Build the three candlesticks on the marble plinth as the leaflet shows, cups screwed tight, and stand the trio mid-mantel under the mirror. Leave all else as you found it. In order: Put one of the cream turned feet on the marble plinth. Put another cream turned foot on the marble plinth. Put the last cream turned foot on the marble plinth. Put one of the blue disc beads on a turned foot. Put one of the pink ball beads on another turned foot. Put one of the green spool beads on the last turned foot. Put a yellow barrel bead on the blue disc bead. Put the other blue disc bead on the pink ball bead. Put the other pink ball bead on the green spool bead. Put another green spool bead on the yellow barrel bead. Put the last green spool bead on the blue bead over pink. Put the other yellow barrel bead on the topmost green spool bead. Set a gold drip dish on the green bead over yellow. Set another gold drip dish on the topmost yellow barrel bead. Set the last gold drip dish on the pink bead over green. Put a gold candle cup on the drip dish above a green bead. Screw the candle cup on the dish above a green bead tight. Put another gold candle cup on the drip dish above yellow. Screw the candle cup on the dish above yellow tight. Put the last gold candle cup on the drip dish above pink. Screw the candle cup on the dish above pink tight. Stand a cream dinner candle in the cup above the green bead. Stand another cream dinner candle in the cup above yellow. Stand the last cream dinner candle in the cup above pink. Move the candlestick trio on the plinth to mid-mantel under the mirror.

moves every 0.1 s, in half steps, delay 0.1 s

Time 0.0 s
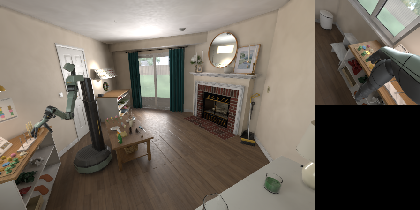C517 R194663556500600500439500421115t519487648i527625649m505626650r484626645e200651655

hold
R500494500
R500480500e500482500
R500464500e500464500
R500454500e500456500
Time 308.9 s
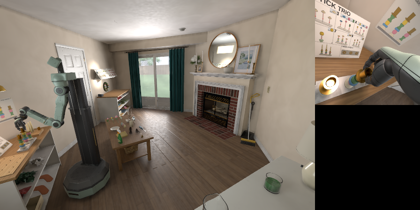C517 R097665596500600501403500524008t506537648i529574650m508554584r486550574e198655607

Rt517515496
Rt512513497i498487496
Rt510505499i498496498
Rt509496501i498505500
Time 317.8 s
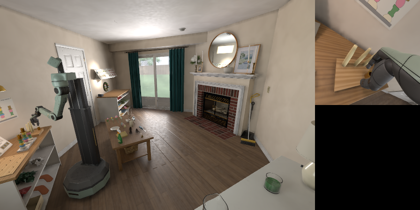C517 R067685670501600499402501518026t520524648i520587650m508552589r486548579e175642637

R464542551
R478540531
R489530512
R497518501
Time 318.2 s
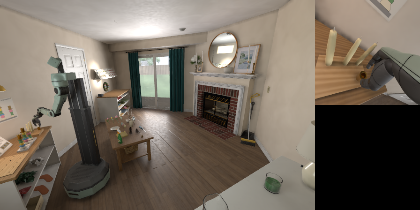C517 R060693682501600500402501517026t520524648i520587650m508552589r486548579e167634644

R499506497
R499502497
R498500499500500500500
hold
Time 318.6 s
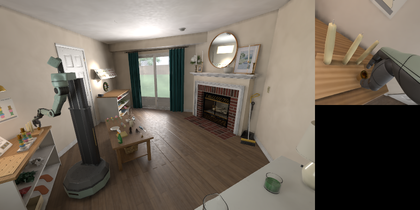C517 R059696682500600500402500518026t520524648i520587650m508552589r486548579e167634644

hold
hold
R503506499
R503514499
R502522501
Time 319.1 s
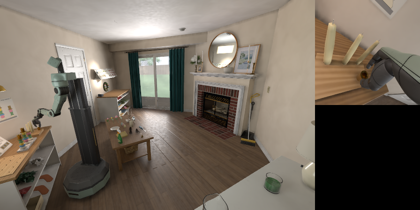C517 R059696682500600500402500518026t520524648i520587650m508552589r486548579e167634644

R500524500
R500520500
R500514500
hold
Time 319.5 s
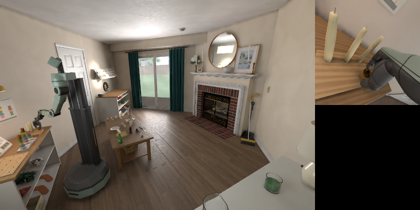C517 R059701682500600500402500518026t520524648i520587650m508552589r486548579e167634644

hold
Rt500501500i500499500
R501502498t500505500i500496500
hold
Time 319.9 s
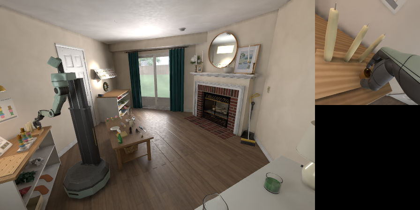C517 R059702682500600500402500518025t520525648i520587650m508552589r486548579e167634644

Ri500496500
Rt499503500i500496500
Rt499503500i500496500
Rt500504500i501496500
